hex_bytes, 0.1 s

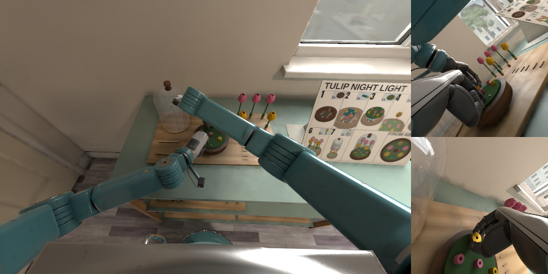R 25 483 427, 0 100 1, 69 -1 73, 17, tips 16 30 124, 24 62 125, 7 62 125. L 1 497 334, 24 84 49, -37 54 -75, 0, tips 21 -44 81, 17 -49 125, 6 -43 74. Base. Camera 549, 0 80 59, 100 0 0

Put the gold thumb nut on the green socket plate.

800800800800800800F8D800800800800800800800800800800800800800800800FFF800800800800800800800800800800800800
